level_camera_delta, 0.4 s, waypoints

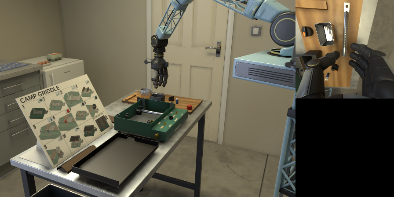R 65 513 1761, -2 100 1, 45 0 89, 29, tips 0 -27 175, 30 25 178, 0 25 178, -30 25 178. Base. Camera 611, 0 33 94, 100 1 0

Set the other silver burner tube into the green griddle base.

R501559499499500497499t500500500i500499500m500499500r500499500 B500500500
